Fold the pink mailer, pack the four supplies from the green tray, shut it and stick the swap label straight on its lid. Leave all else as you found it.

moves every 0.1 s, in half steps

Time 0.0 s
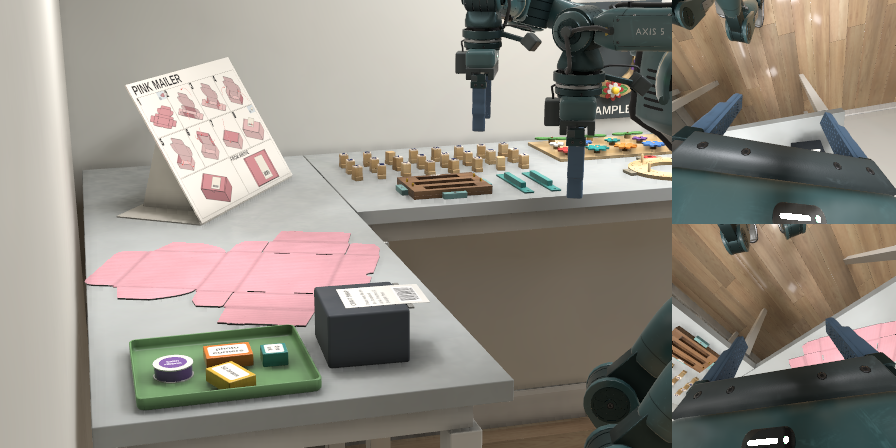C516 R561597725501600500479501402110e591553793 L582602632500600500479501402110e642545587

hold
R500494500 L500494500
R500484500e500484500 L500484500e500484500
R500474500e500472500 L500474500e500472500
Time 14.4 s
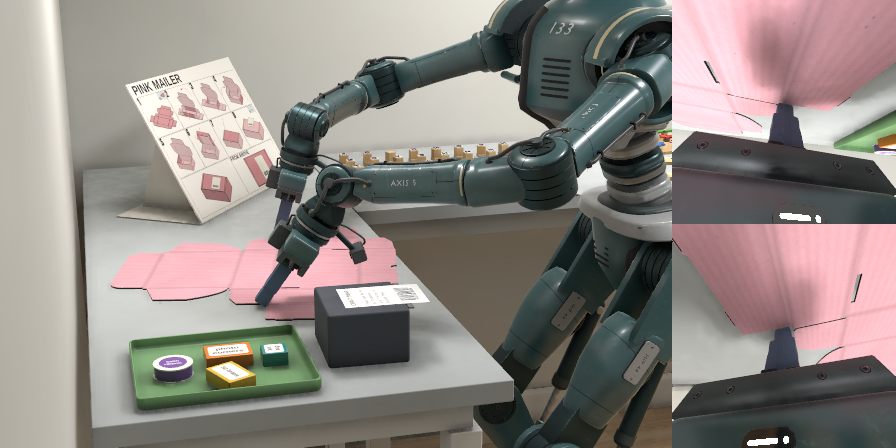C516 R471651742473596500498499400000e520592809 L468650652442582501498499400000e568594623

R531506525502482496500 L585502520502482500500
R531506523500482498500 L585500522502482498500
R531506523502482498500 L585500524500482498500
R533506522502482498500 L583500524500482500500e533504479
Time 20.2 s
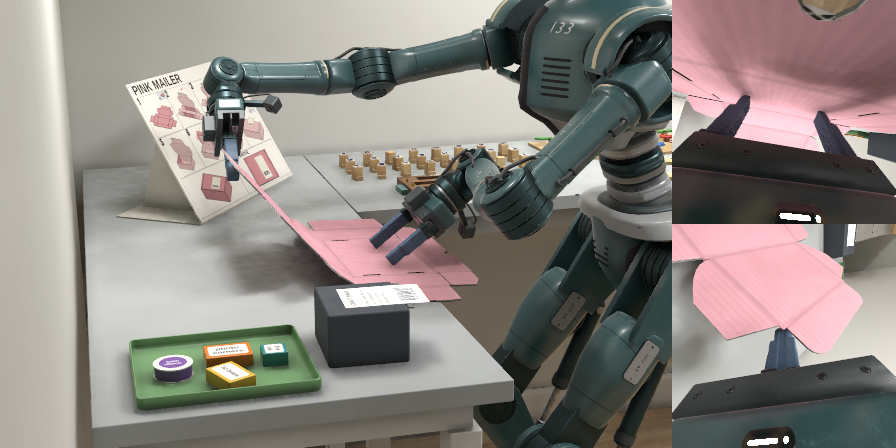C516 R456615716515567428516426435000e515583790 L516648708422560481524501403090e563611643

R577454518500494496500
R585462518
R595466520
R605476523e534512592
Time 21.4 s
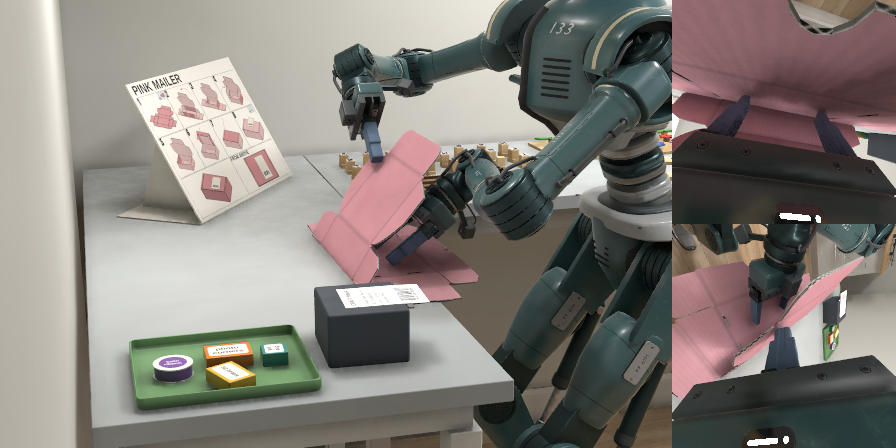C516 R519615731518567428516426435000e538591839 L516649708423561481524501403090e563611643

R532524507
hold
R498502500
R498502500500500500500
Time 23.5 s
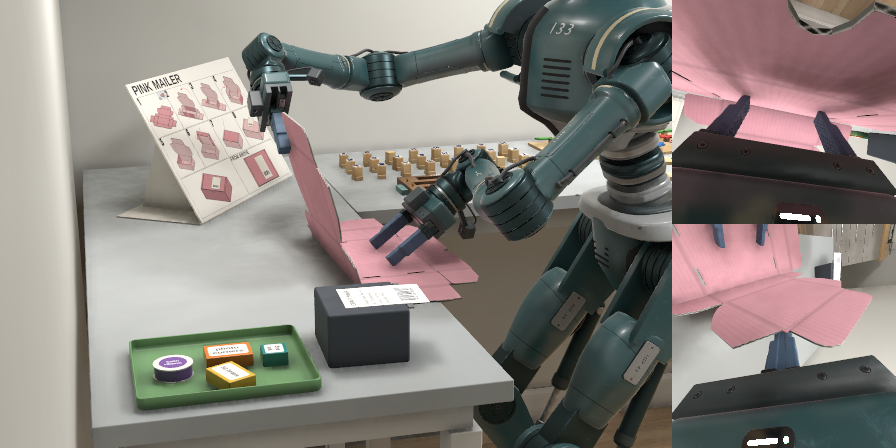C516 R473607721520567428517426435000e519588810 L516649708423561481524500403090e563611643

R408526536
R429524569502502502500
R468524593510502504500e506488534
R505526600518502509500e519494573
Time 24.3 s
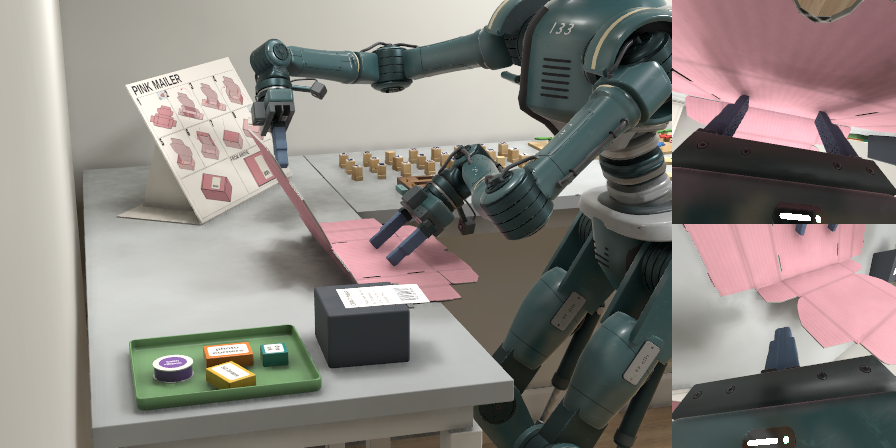C516 R476621749510584447523446419000e526586825 L516649708428567482524500403093e563611643

R593560516528500509500 L498480496508498462500
R595558516528500509500 L496478494510500462503e490476490
R596554508526500511500 L492486490510500462500e491476488
R596550498522502511500 L489494485510500462500
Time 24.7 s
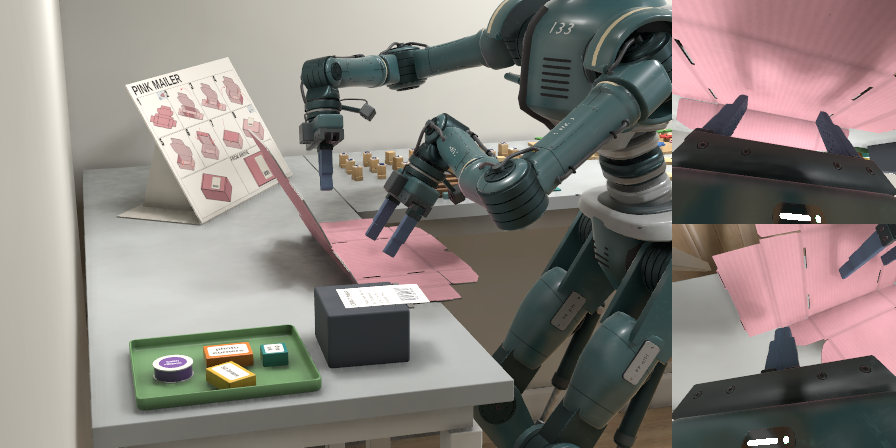C516 R496633752502593464526464410000e534587835 L515645706449585487525500403096e561606641

R597540482518502509500 L485500483510500462500
R599532471516500507500e496506492 L483500481510500464505
R600528463516500507500e487514479 L483500481510498464500
R598526460514502509500 L483500481508498462500
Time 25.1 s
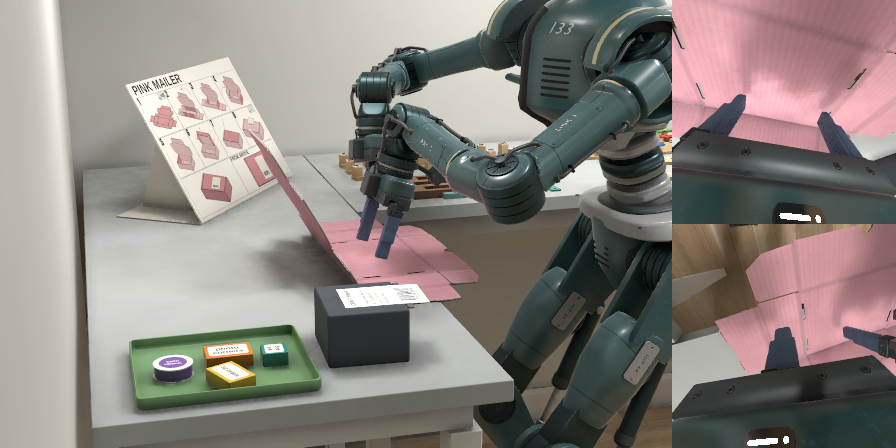C516 R517640746496597475527477407000e534590835 L511645702474596493525500403101e560604640

R600526461514502509500 L483502481508500462500
R598528460514502509500 L485506481510500466503
R594528456509502512500 L487516485509500472500
R588528452505502518500 L490530490505500480500
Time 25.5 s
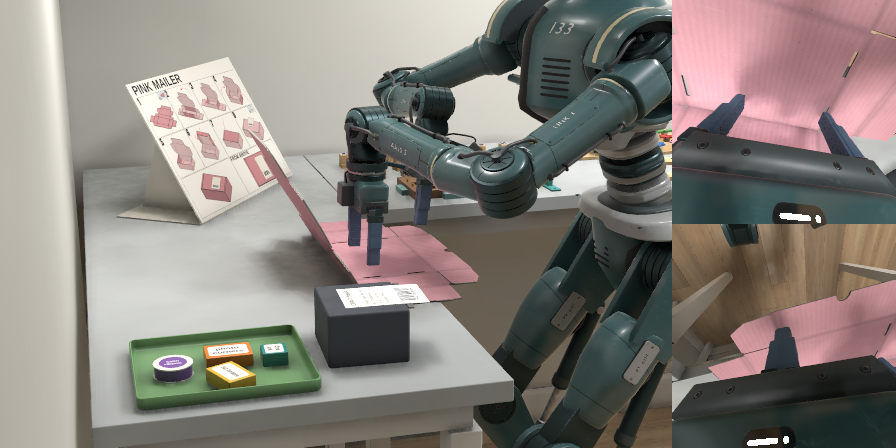C516 R536645739488598482527486405000e529599822 L508646699495600499525500403104e558602642

R576534449501502524500 L494542494503500488500
R560542451497502526500 L498544498
R534554460495500524500e511546440 L500530498
R507562470495500522500e512532466
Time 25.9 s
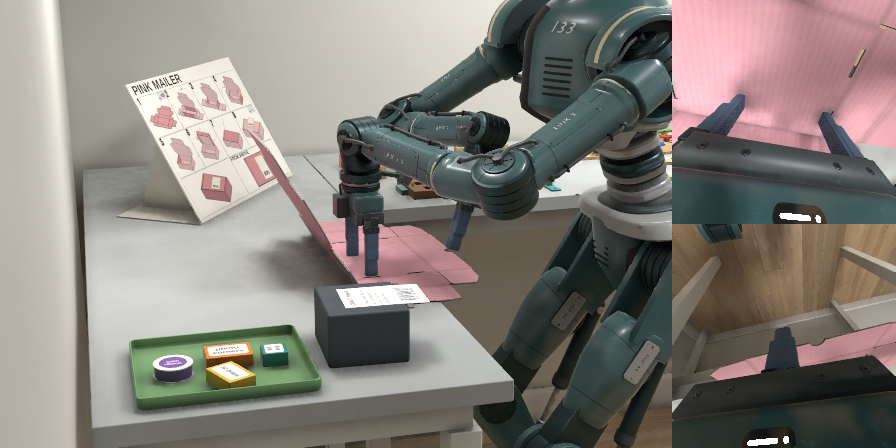C516 R549654729470594481529490405000e530612805 L508651698500600501525501403104e558603643

R479538479497500514500
R465506486
R466478492
R478462495498498498500
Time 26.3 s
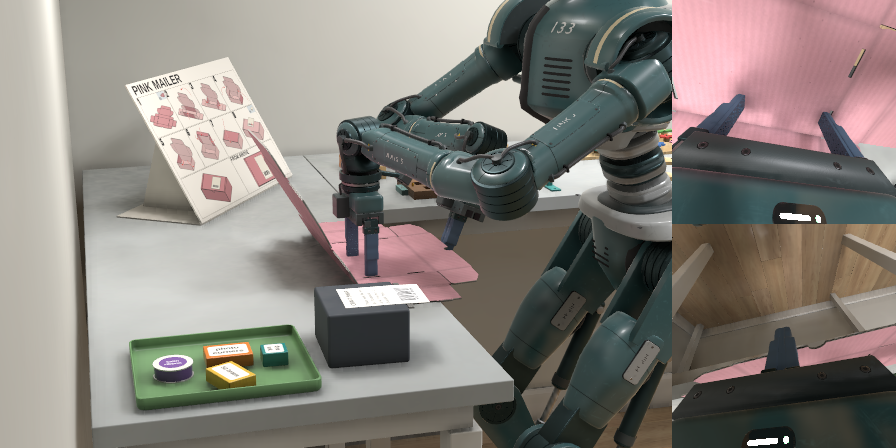C516 R545657726465592480529491405000e530612804 L508651698500600501525501403104e558603643

R480448495488494491500
R476442495479492485500
R472442493477490479500
R466446492477490477500e497450562 L504530498
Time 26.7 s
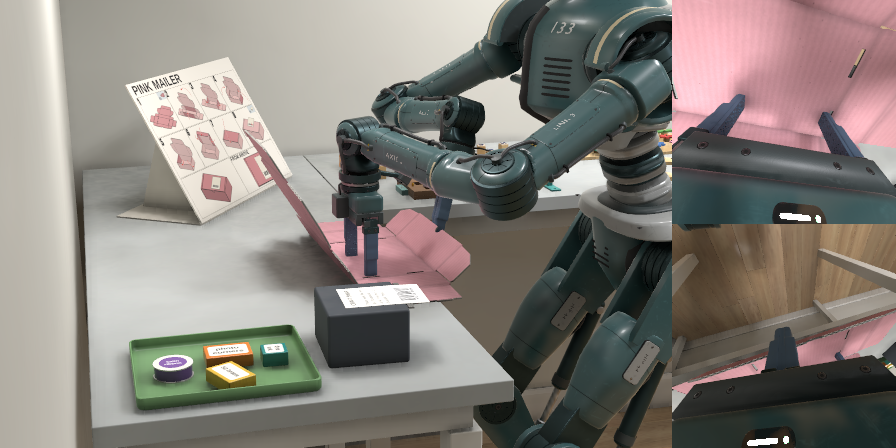C516 R541645725479592466533474409000e528606812 L507651698500600501526501403104e558603643

R454452490475492481500
R445460487476494489500
R435474485484496499500
R429488483490498508500
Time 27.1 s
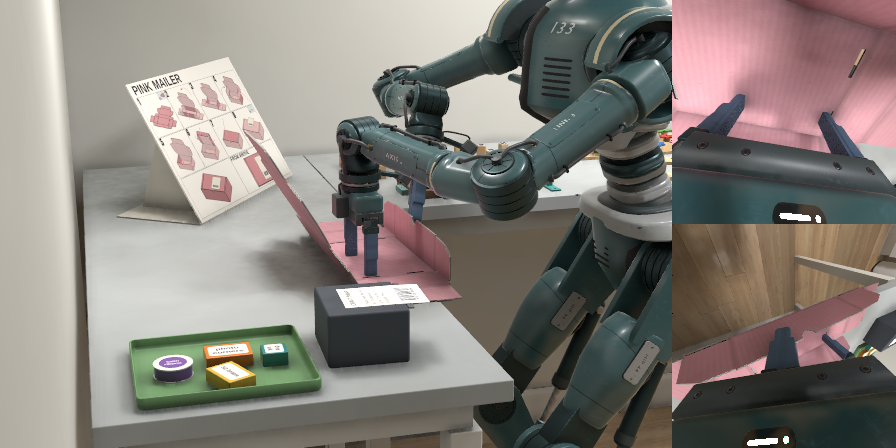C516 R531638722486587453535460415000e529598822 L507651698500600501526501403104e558603643

R429508485493500512500
R435522487498500510500
R454516492498502508500
hold
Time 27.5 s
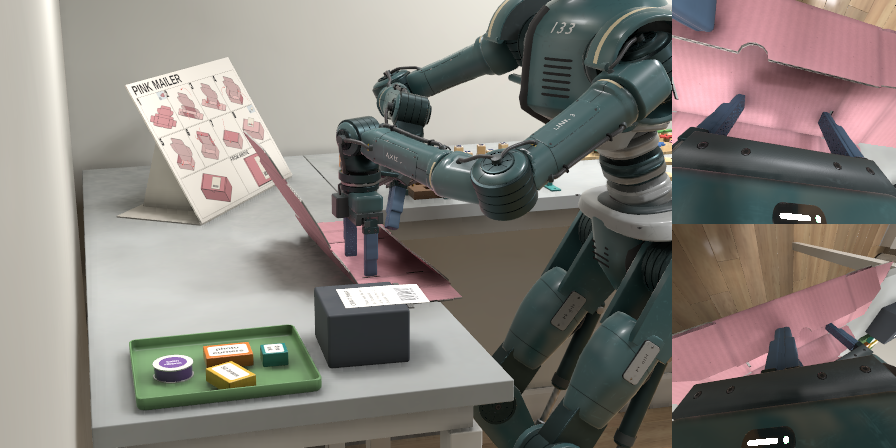C516 R522641720482585451537460416000e529599821 L507651698499600501527501404104e558603643

hold
hold
hold
hold
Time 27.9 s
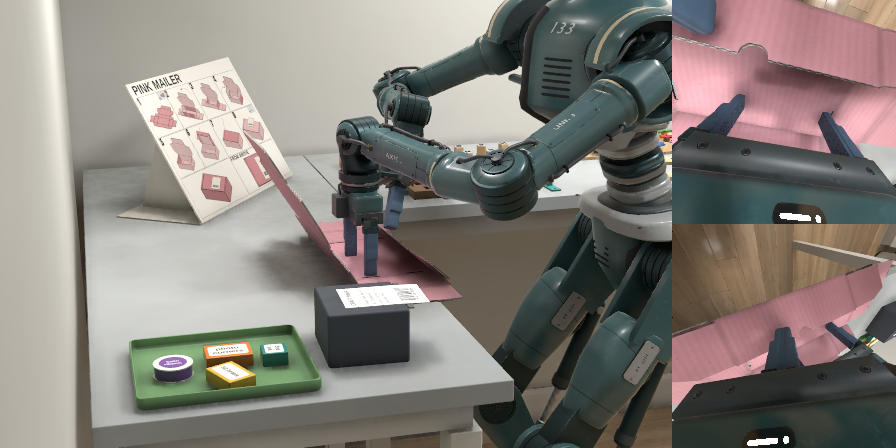C516 R522641720482585451537460416000e529599822 L507651698499600501527501404104e558603643

R492498502502500502500
R517486519512500499500
R544478540522502495500e488478499
R547488560530506495500e488476499
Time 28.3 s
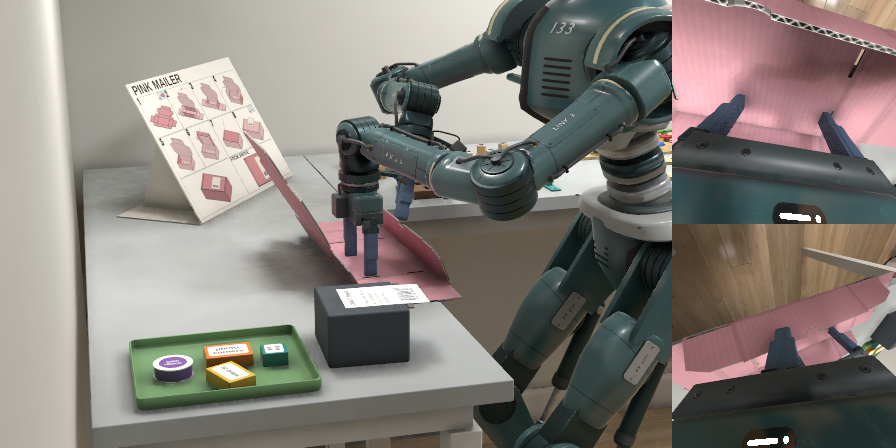C516 R526639724483589458536466413000e528597821 L507651698500600501527501404104e558603643

R531502571536510500500e490480500
R514516581536510502500
R506524588536510500500
R496536584531506489500
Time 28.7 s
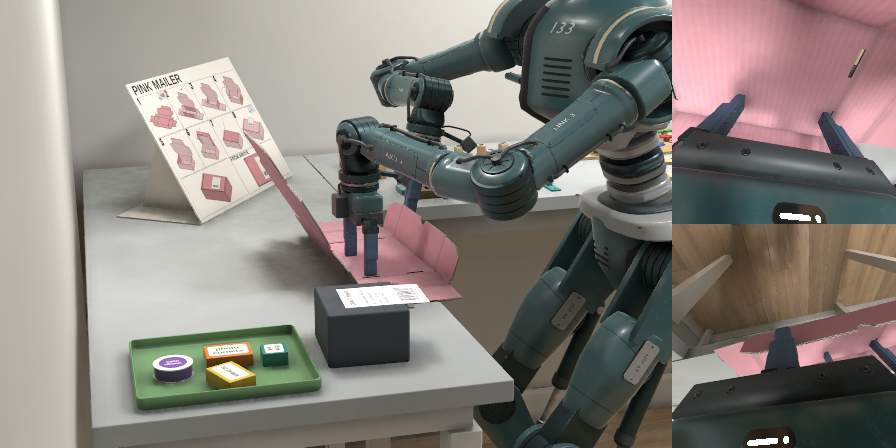C516 R531642743481597486529492405000e528593824 L507651698500600501527501404104e558603643

R487540569525504483500
R464522546515502487500 L506524498
R445498521 L504520498
R434484489492498504500
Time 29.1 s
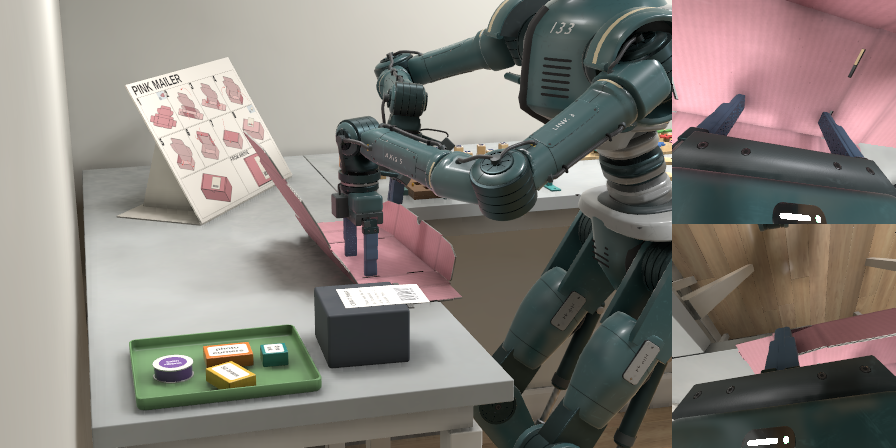C516 R524645751488599495528498404000e530591829 L507651698500600501527501404104e558603643

R436482463479498511500
R455482442471496517500
R479484429469494519500e496508492
R509488428469492519500e498514490
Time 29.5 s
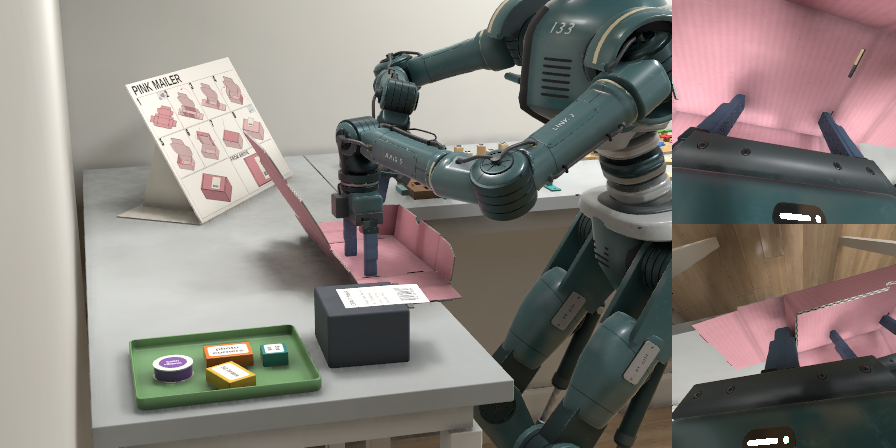C516 R515641738477594474533482407000e530591828 L507651698500600501527501404104e558603643

R531496435473492515500
R552510448484496509500
R560520463
R541516480
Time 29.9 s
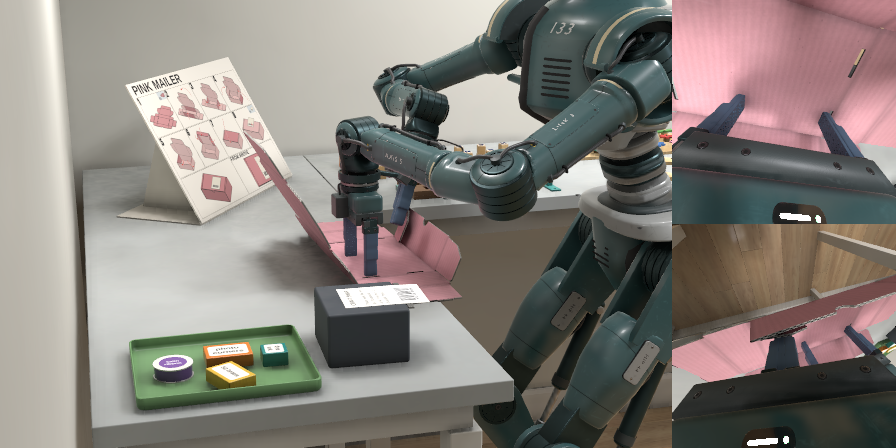C516 R526643729473589464536475410000e529598824 L507651698500600501527501404104e558603643

R510504494
R475480515
R452456532502500498500
R448448550508502492500
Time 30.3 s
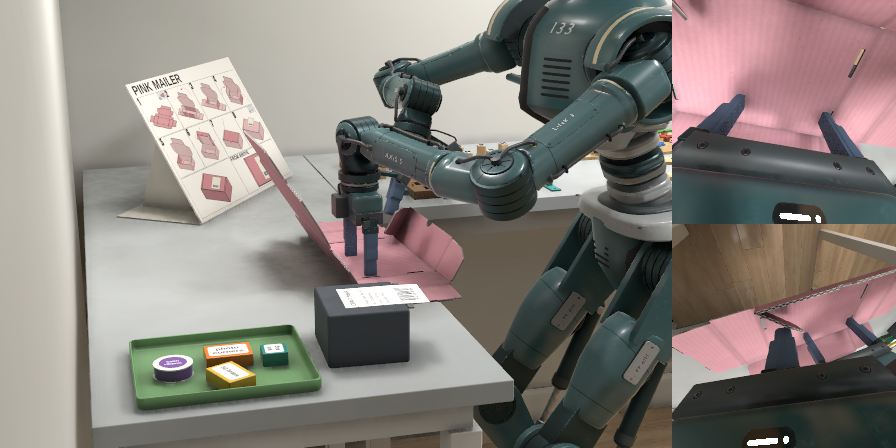C516 R522638732473589464536475410000e529595826 L507651698500600501527501404104e558603643

R451454562511502484500
R441476565501500480500
R423496563487498477500
R413514556479496477500
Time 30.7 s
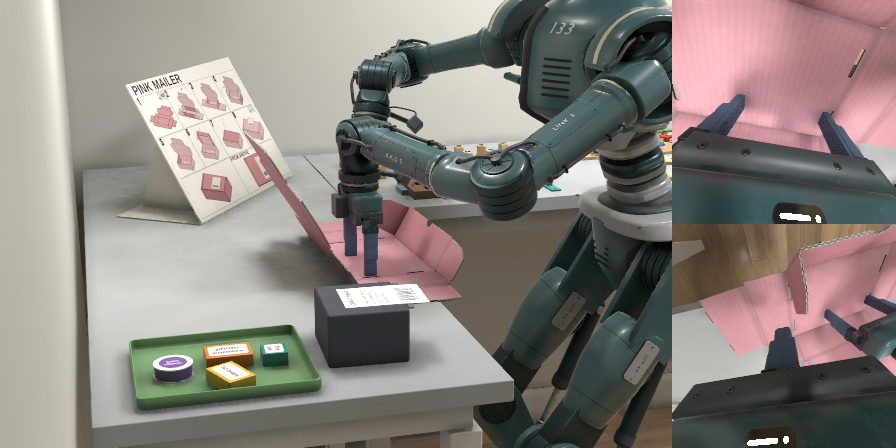C516 R506633746487592462532468411000e535586837 L507651698500600501526501404104e558603643

R408522546477496477500
R406530536477496477500
R405534524477494477500e483516477
R404538502479494477500
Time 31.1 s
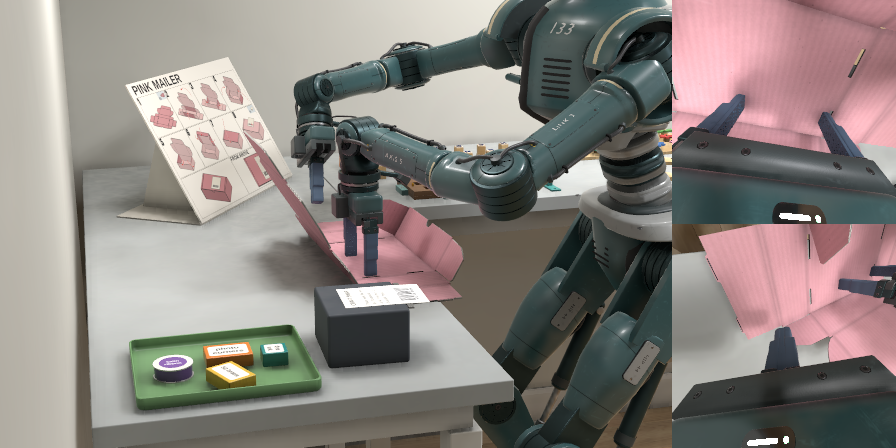C516 R486639753505585447528448419000e536588838 L507651698500600501526501404104e558604643

R403536480479496479500
R414536462479496479500
R430534451481496481500
R479530441491498488500
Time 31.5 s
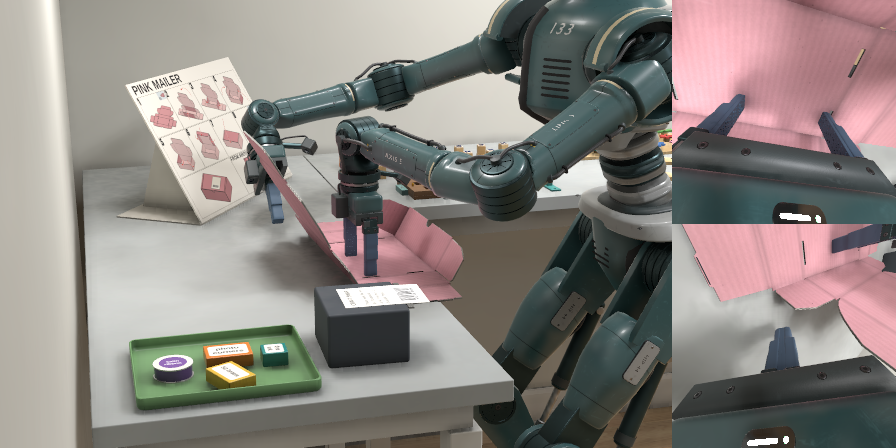C516 R470645744518574436521433429000e525595819 L507651698500600501526501404104e558604643

R529522439498500496500
R559504469
R566486503502500506500e531490565
R567478513503502514500
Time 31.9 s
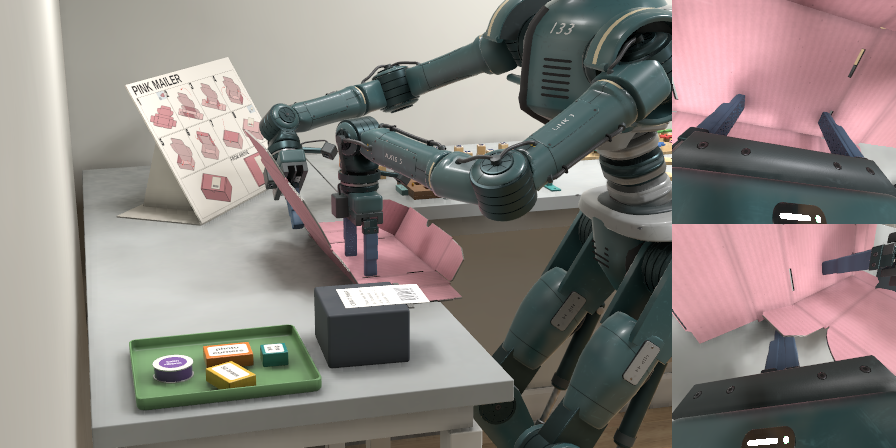C516 R482645740516575436522434428000e528596822 L507651698500600501526501404104e558604643

R570476501507500520500
R563478477509500524500
R550482456509502528500
R529490437509502530500 L504520498
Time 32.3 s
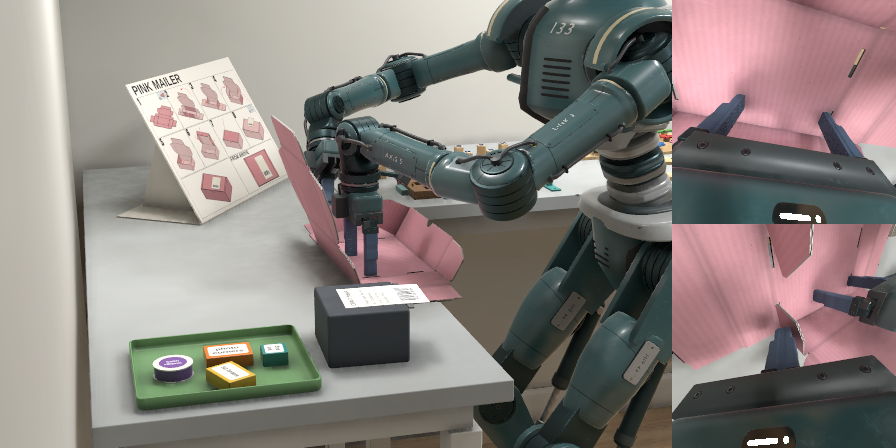C516 R495641734499581441533444424000e533593832 L507651698500600501526501403104e558603643

R509496426507502528500
R486508423503502518500
R471520433502502508500
R474518457
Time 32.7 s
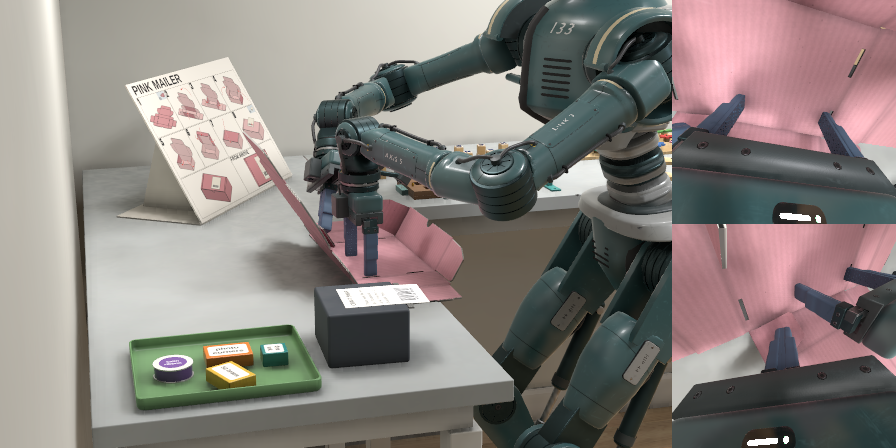C516 R492643719489582443539451422000e527595821 L507651698500600501526501403104e558603643

R489510483500500502500
hold
hold
hold
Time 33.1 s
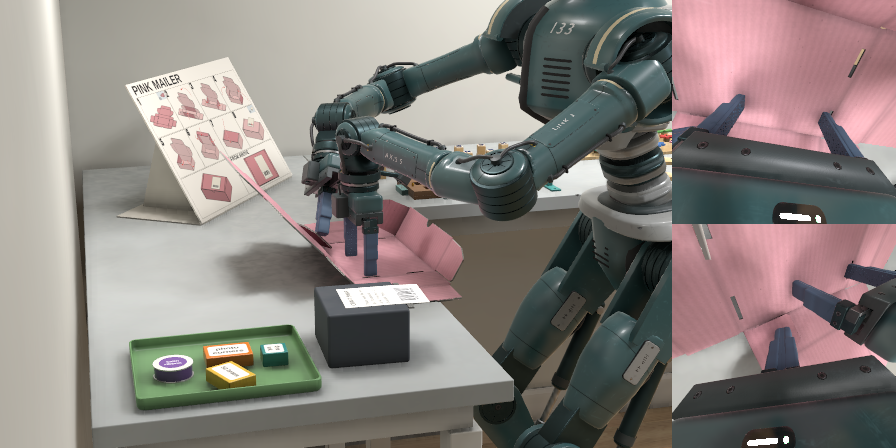C516 R491643718488581443539451422000e526596819 L507651698500600501526501403104e558603643

hold
R497472524500500496500
R496446548500498494510e508464540
R496438554500492492507
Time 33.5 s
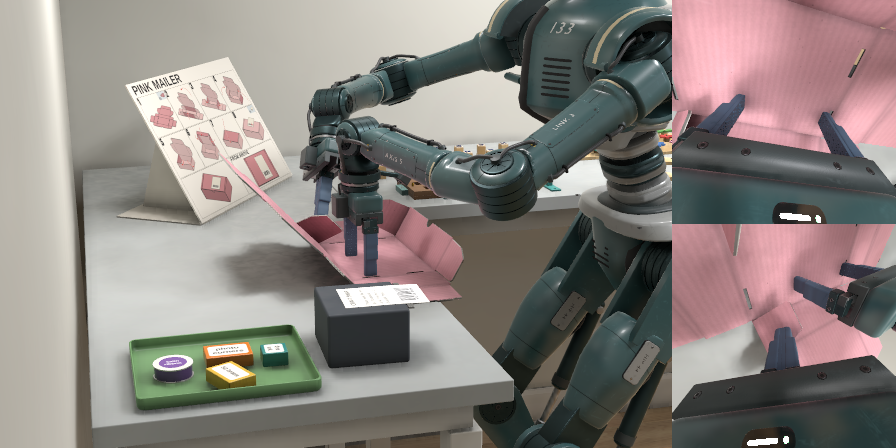C516 R491637723490582443538450422000e527593823 L507651698500600501526501403104e558603643

R498452544502484490512 L504512496500502500466
R505470528506476496500 L508478492512502507500
R513484513510468504516 L515440485523502513460
R520490503514466509500 L528430461529500517460e554490414
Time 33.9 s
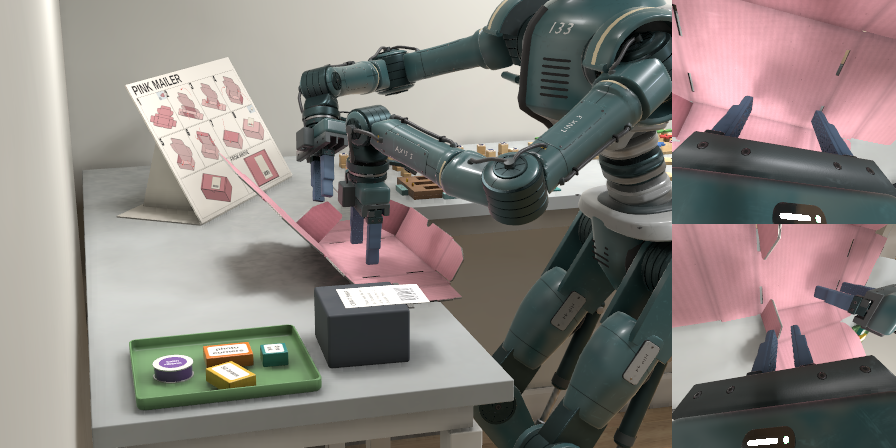C516 R493630730502585447553454429020e527588826 L509643696493599512525513404079e561603637

R520492501514466509508 L543448438529500517460
R522494499514464509500 L552466422527500515460
R522492501514464511508 L550474420527502513460
R522494501514466511500 L526486413526502509460
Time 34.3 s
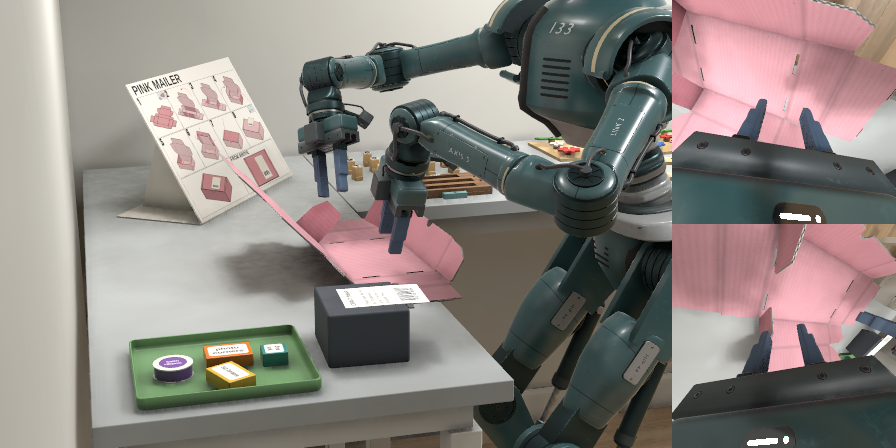C516 R497628730508590457573465441036e524586822 L520635680482593532522535409043e582602617

R520494501514466511508 L498502408526500505460
R518496501514466511500 L476514407524500501462
R518494501514466511508 L462520412524502499500
R520496499514466511500e487482481 L441524429524502499500
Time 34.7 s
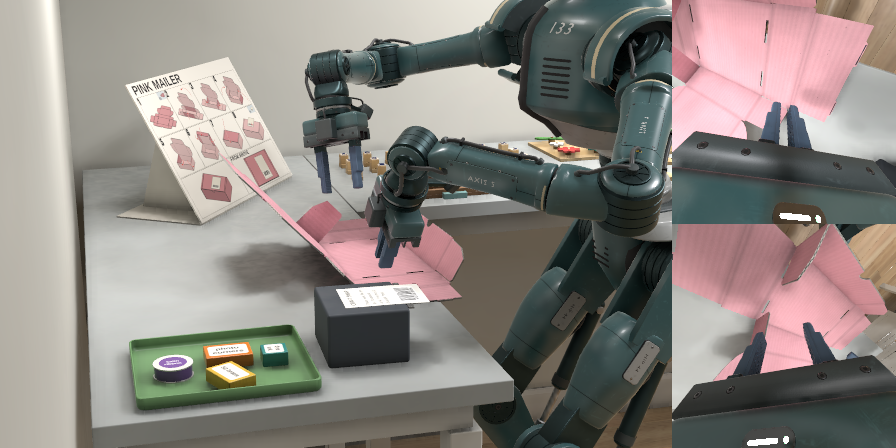C516 R501627731510594467587475457052e522583819 L515637662481587546521550416011e594600609

R518500495514464509508 L422528450524502499500
R516502493514466509500 L407528470522502499500
R514504491514466511508 L406528488520500501500
R515506489512466511500 L425528527516500501500
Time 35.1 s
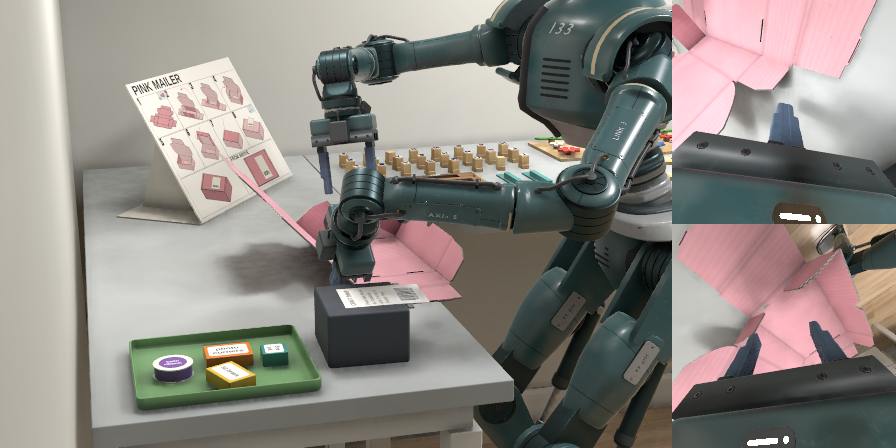C516 R505627729509598480598487482068e519581813 L495644654482576562520565427000e582604617

R513508487512466511508 L449528560510500500500
R513510485514466511500 L474520551
R513510485514466511508
R513512483514466511500
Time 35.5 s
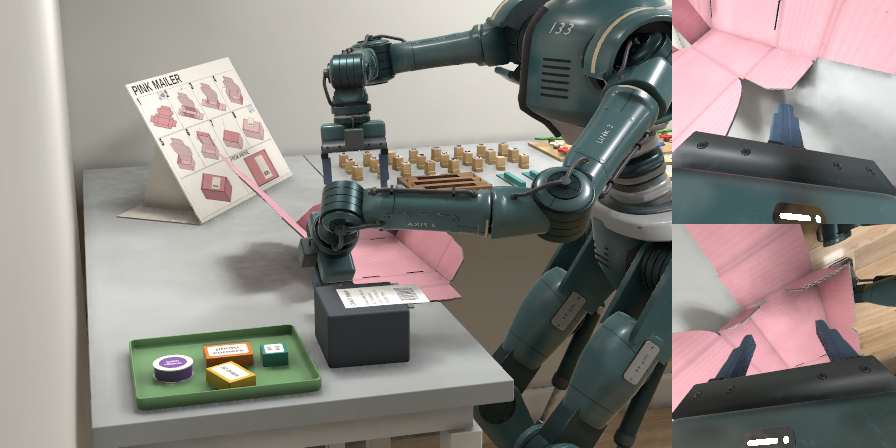C516 R508629726505599492600495507084e516580806 L490647662482574565520567429000e575606624

R511518484514466511505
R509538486512470509500 L500500502
R508560490510476506500
R504578494
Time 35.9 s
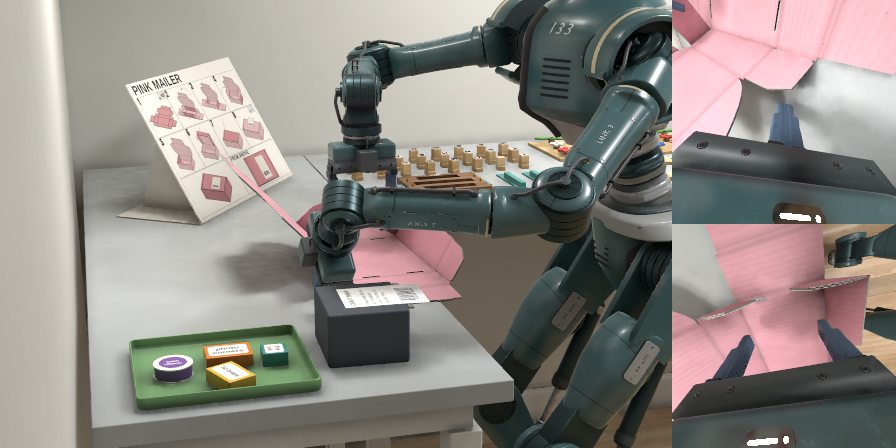C516 R510639723500600500596500527089e515582799 L490647662482574564520567428000e575606624

R502586496500496502500e506532492 L504500502
R500574500 L527502513
R500554502500500500500 L551502522
R500530500 L563490521498500502500e556504463
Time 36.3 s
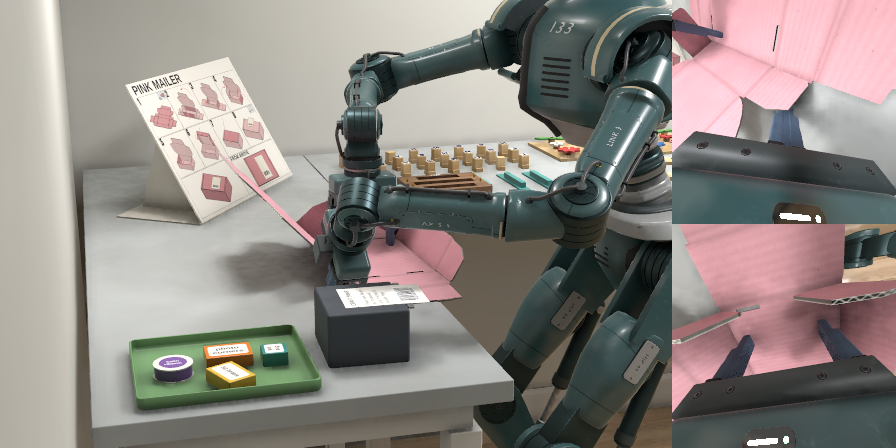C516 R509651723500600500596500527089e516587797 L497647666481575564520567428000e580608621

L561476519496500504500
L555474527490500510500
L544472540483500517500
L527472555479500519500
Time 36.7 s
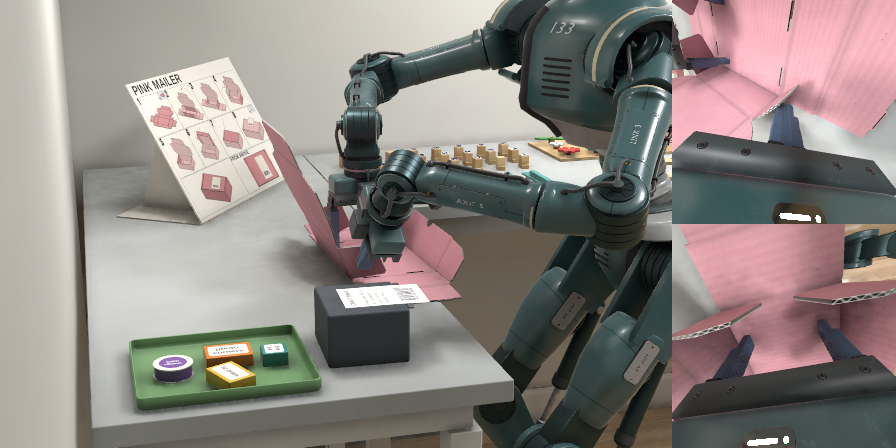C516 R509651723500600500596499527089e516588797 L508641673474579556515561422000e591606614

L507478564479498519500
L481488565479498521500
L463502562481498519500
L450518552487498511500
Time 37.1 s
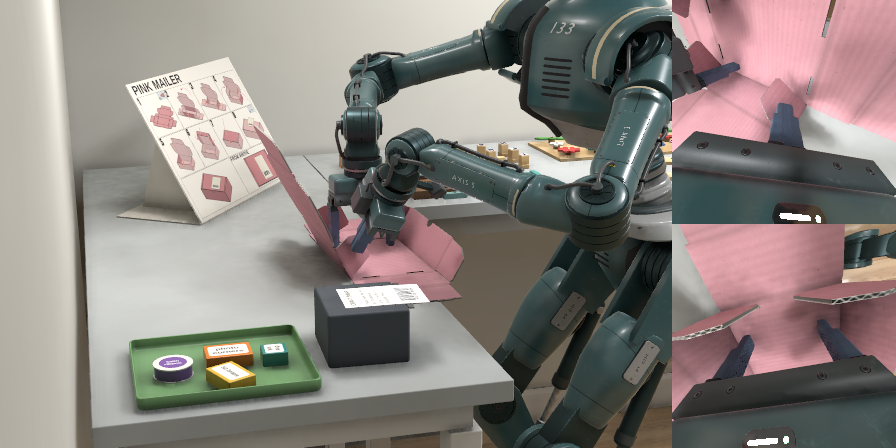C516 R509651723500600500596499527089e516588797 L504639686462582544508550414000e586608618

L446530538
L465524520500500502500
L486510507
L496502500500500500500
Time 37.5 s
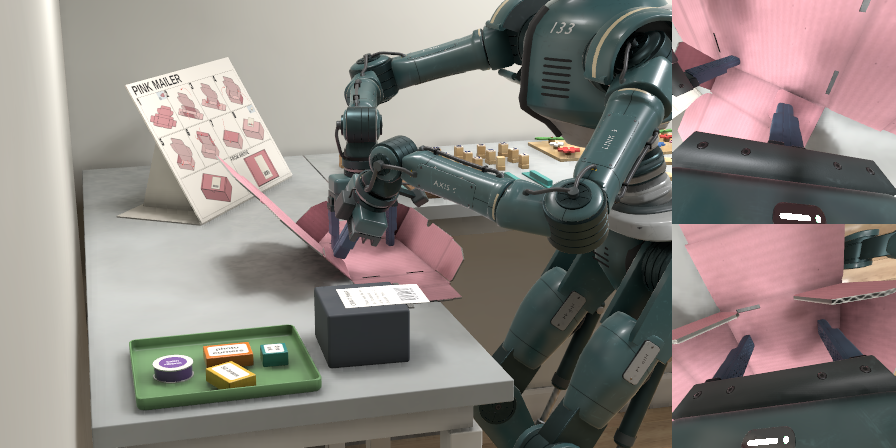C516 R509651723500600500596499527089e516588797 L498643690461581543508549413000e580610623

L498502498
hold
hold
L507484486
L521456469502502498500
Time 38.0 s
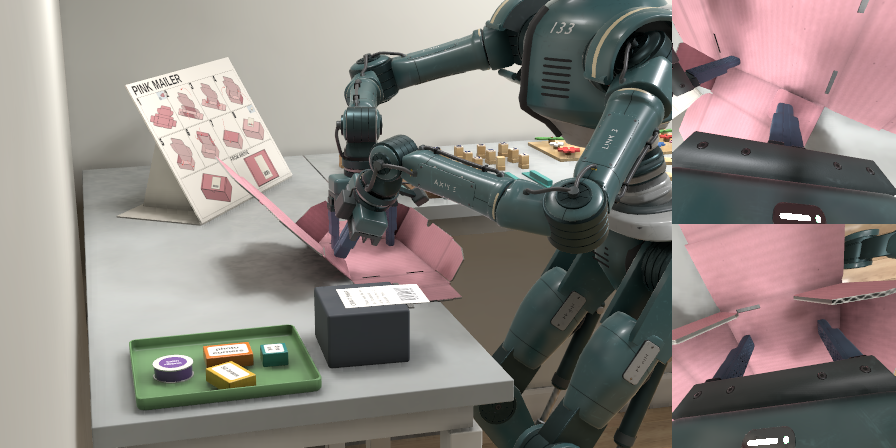C516 R509651723500600500596499527089e516588797 L499642689461582543508549413000e581610623

L530442453504502492500
L537448442507502486500
L553468440499500484500
L575490443485496483500
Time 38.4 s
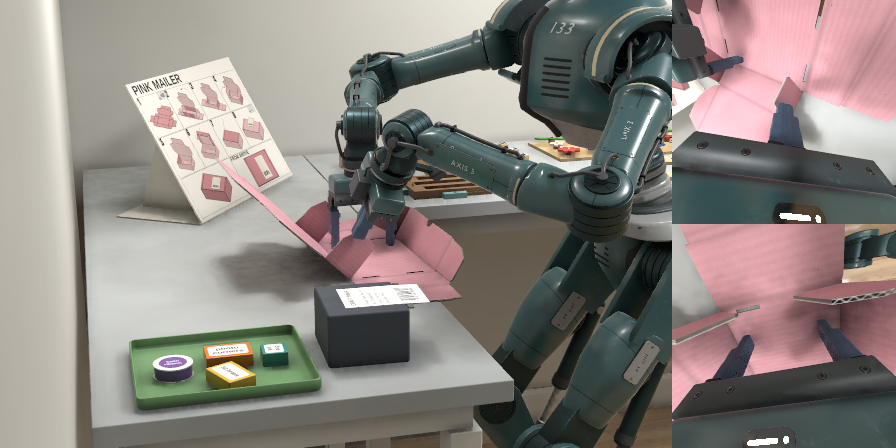C516 R509651723500600500596499527089e516588797 L506632679466583545510551415000e587603614

L592508450475494485500
L596518456473494485500
L598526460473496485500e550468468
L598534466473496485500
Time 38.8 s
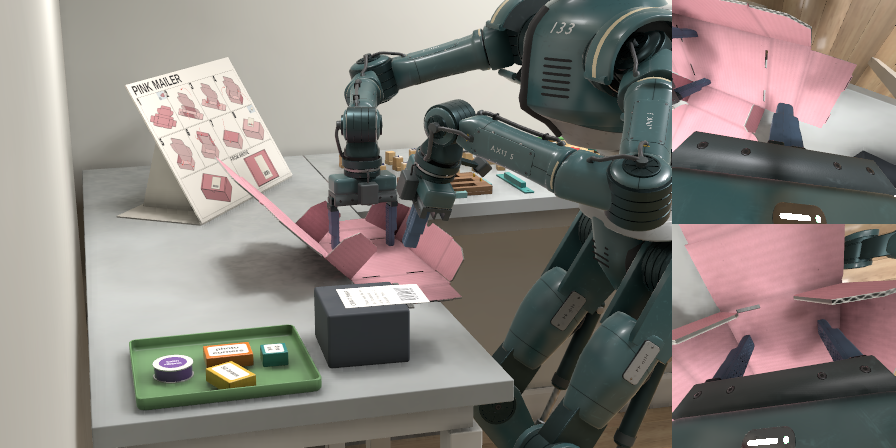C516 R509651723500600500596499527089e516588797 L528634668475593526519531407000e598597607

L597542482473494485500
L596546504473494485500
L591548526473496485500
L578544542475496485500
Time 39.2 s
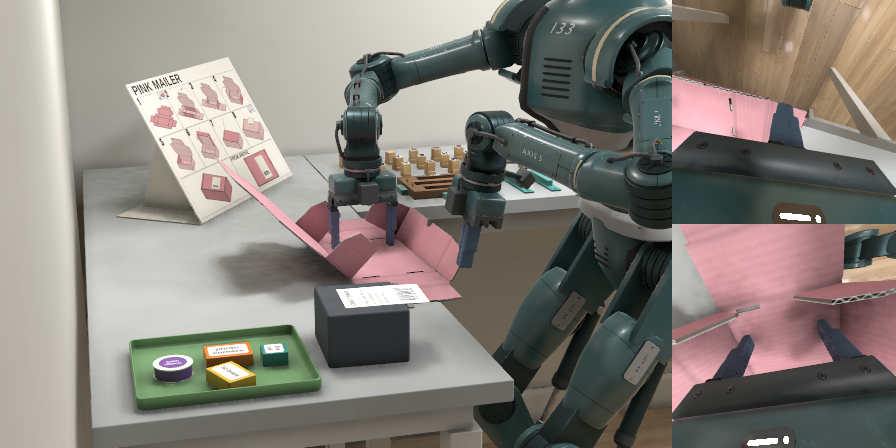C516 R509651723500600500596499527089e516588797 L549643668485599506525510404000e603598606

L541532556482496489500
L487514565492498496500
L448496544
L432480505502500502500
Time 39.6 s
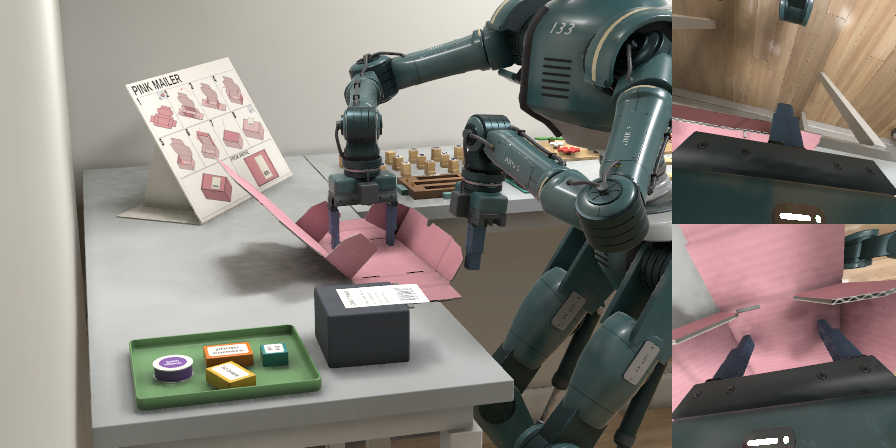C516 R509651723500600500596499527089e516588797 L552647680489599498527500404000e589608616

L426474489506502510500
L424476497511504519500
L429480519517504527500
L442482541519504531500
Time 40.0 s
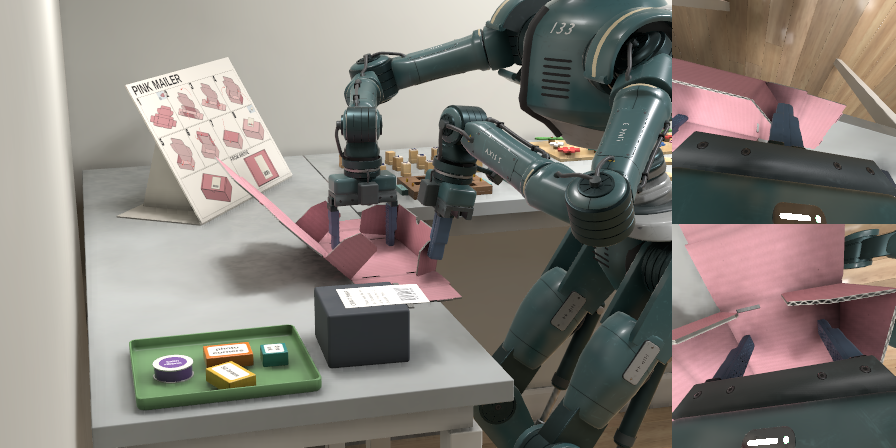C516 R509651723500600500596499527089e516588797 L537642679480598503525508403000e587606616

L463488562517506531500
L487494571515508529500
L511506571511506521500
L529518565506502510500
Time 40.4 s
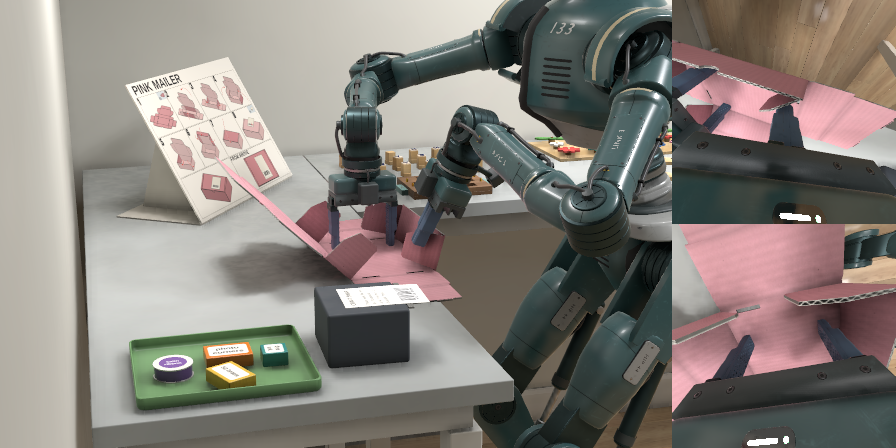C516 R509651723500600500596499527089e516588797 L531640694459590516517524404000e586611620

L528520547e491522524
L513510521e494506510
L494490490
R502520500 L480468463
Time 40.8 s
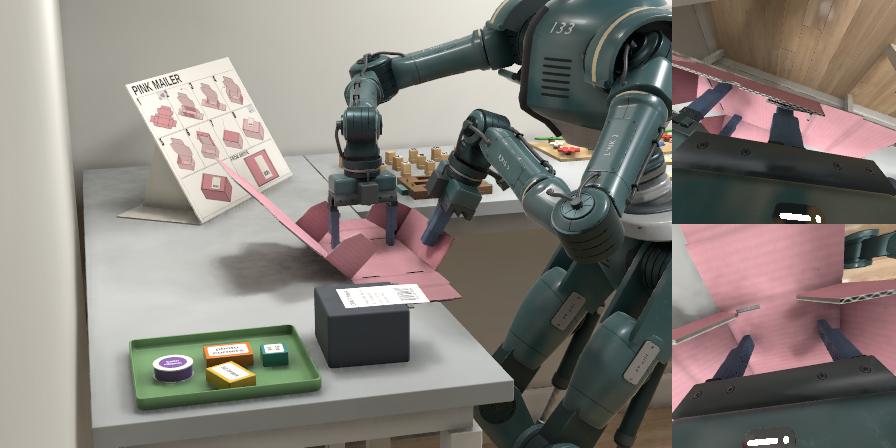C516 R509651723500600500596499527089e516588797 L535641699458589516516525405000e584613623

R502492500 L481454443498500494500
R502446500500500500491 L495450436495498486500
R500402498 L511458426501498484500
R500386498498500502485 L524476417511500486500
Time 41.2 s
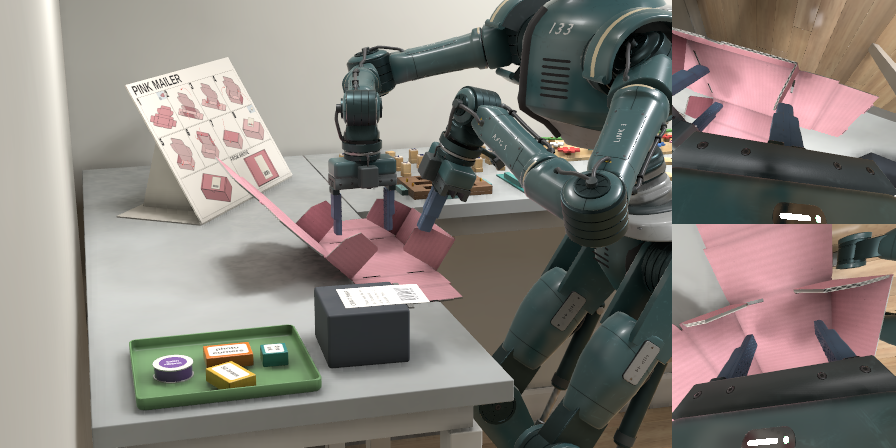C516 R510644723501600500596499527081e515583798 L533632688463592515518522404000e587604615

R507406474 L528494407519504489500
R517438439500500500490 L528500405522504491500
R524470411e492480412 L526514411524504493500
R529490397500500500492e499488398 L524536419524504493500
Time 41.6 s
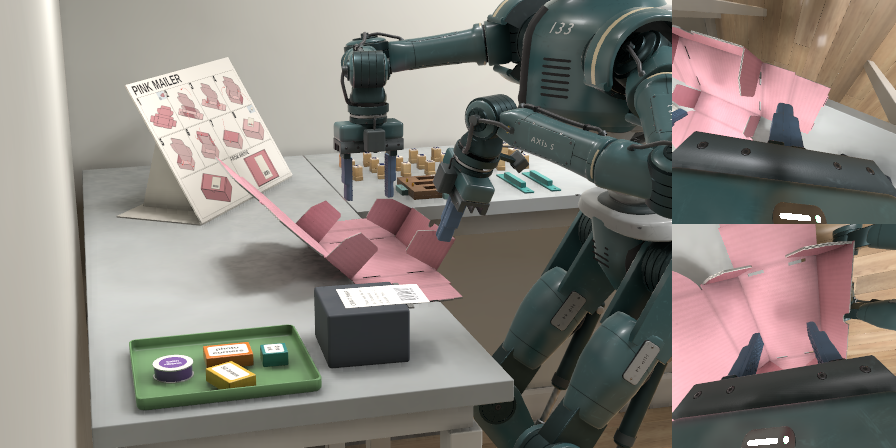C516 R512626714500600500596500527062e513576787 L539630668471591528519534408000e612591602

R529498393500500500500e507494392 L521554425524504493500
R529502393500500500492e515496395 L519564429524506493500
R529504393 L515574445520504495500
R529506393 L507588468512502497500
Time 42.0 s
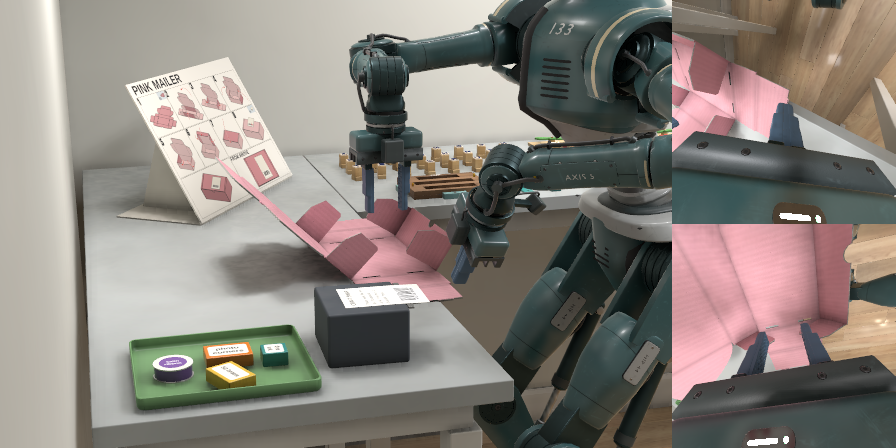C516 R518626692500600500596500527046e517575764 L543642653476586545518550415000e625583600

R524532415 L500580500506502498500
R512572451 L495554526
R503596482 L493528528
R500598496500500500497 L495510514
